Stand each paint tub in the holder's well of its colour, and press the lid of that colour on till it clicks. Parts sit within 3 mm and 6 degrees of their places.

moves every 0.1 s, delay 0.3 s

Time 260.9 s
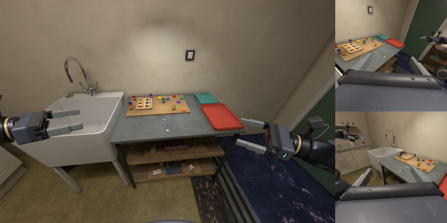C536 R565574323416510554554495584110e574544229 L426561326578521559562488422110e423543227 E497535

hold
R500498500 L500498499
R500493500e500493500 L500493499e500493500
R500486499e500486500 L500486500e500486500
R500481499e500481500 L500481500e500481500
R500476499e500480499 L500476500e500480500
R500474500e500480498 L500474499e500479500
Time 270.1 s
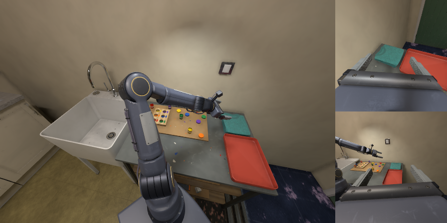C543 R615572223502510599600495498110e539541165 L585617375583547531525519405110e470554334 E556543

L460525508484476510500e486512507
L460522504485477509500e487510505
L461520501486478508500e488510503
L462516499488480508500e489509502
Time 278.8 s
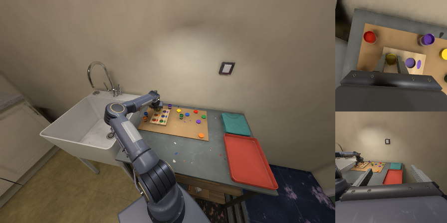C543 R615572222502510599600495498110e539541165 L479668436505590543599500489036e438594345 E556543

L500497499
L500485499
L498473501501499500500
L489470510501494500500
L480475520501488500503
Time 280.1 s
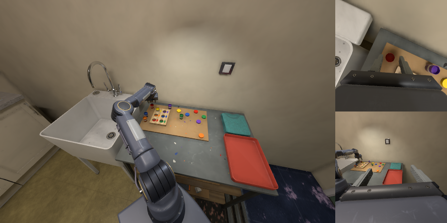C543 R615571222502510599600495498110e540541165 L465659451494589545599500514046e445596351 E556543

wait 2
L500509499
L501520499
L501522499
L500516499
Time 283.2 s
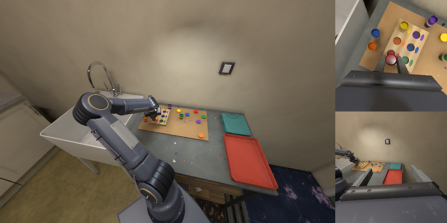C543 R615572223502510599600495498110e539541165 L474655400493588547599500514031e438563319 E556543

hold
hold
hold
L498502508
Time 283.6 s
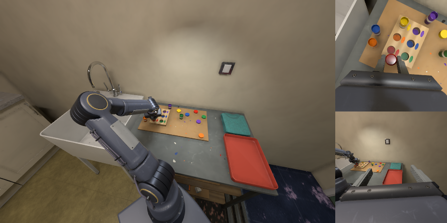C543 R615572223502510599600495498110e539541165 L474655399493588546599500514031e438561318 E556543

L497505516
L497509520
L497511518
L498513512
L500514505
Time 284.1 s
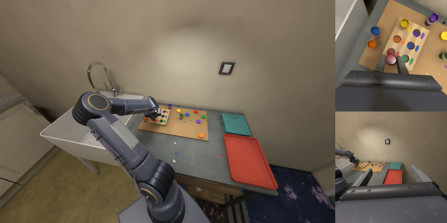C543 R615572223502510599600495498110e539541165 L473656403494588546599500514031e437566323 E556543

L500515501
L500514499e495511506
L500511499
L500508499
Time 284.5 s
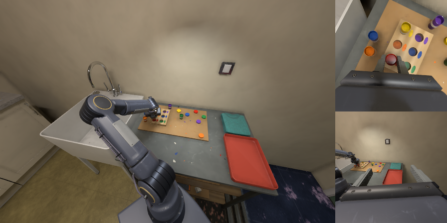C543 R615572222502510599600495498110e539541165 L473662408493588546599500514031e436571327 E556543

L500504499
hold
L500500500
hold
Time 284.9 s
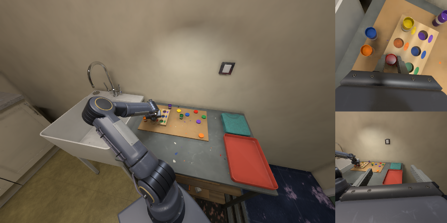C543 R615572223502510599600495498110e540541165 L473667408493588546599500514031e435574329 E556543

L500500500500500500512
hold
hold
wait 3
L500497499
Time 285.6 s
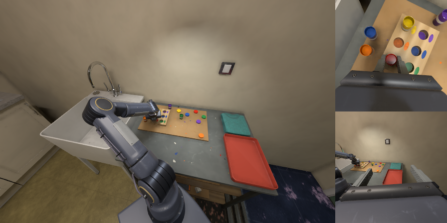C543 R615572223502510599600495498110e540541165 L473667408494588546599500514036e435574329 E556543

L500487499
L499476500
L495466503499499500500
L489465509499498500500
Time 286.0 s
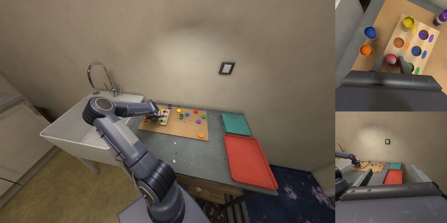C543 R615572223502510599600495498110e540541165 L473667407494588546599500514043e435573328 E556543

L478481518498496500500e495505499
L469501525498495499500
L467511526498495499500
L471512523498495500500
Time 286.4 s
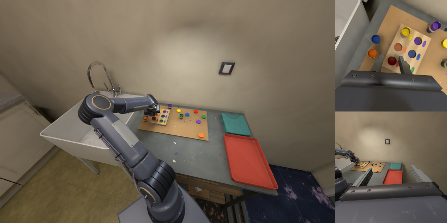C543 R615572223502510599600495498110e539541165 L469653411492589545599500516043e435569325 E556543

L481509516
L489505509500498500500
L494502504
hold
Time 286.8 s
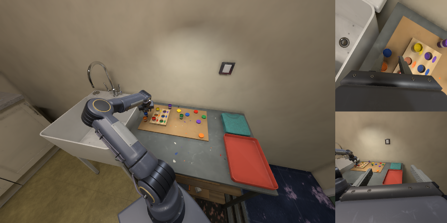C543 R615571222502510599600495498110e540541165 L456658421490591541597500524043e433578330 E556543

hold
hold
hold
hold
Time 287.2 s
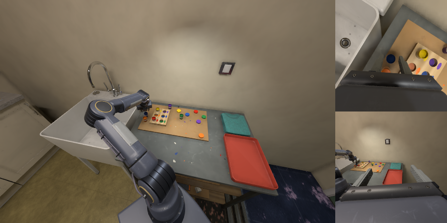C543 R615572223502510599600495498110e540541165 L454659423490591541597500525043e432579331 E556543

L501498499
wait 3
L500510500
L500521500
L500523500
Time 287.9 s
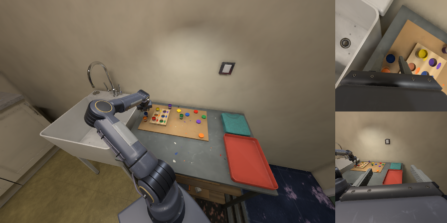C543 R615572223502510599600495498110e540541165 L454659423490591541597500525043e433579331 E556543

L500517499
L500509499
L500504499500500500485
L500502499e497505500
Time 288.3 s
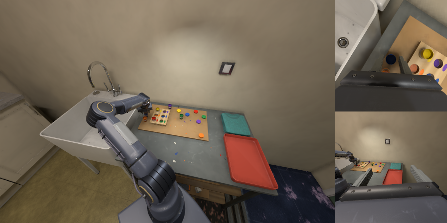C543 R615572222502510599600495498110e540541165 L454667423490591541597500525043e432583333 E556543

L500501499
hold
hold
hold
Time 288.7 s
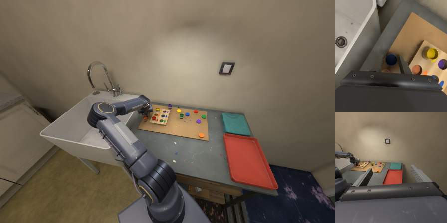C543 R615572223502510599600495498110e540541165 L454669423490591541597500525031e431585333 E556543

L500499499500500500496
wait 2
L502486499
L506472498
L518464493501502500500
L531467488500504500500
L542478484500506500500
